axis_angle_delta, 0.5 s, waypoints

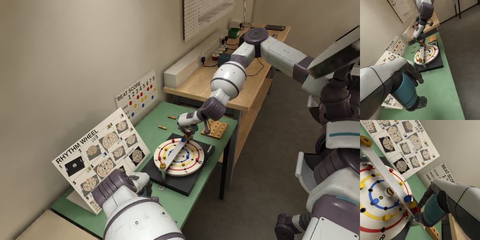R 678 -106 137, 16 -33 -93, 98 18 10, 5, tips 21 40 153, 24 74 155, 9 56 79. L 605 389 214, 1 0 -100, -40 92 -1, 40, tips 22 -28 153, 34 -88 155, 9 -89 154. Base. Camera 246 748 923, 39 -70 -60, -89 -46 -4

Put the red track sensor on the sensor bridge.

right position: 0.0 0.0 -0.1; gripper: 0.6; thumb: 0.1 -0.1 0.0; index: 0.0 0.1 0.0; middle: 0.0 0.0 0.0
left position: 0.0 0.0 0.0; gripper: 4.1; thumb: 0.0 0.0 0.0; index: 0.0 -0.1 0.0; middle: 0.0 0.0 0.0
base: 0.0 0.0 0.0
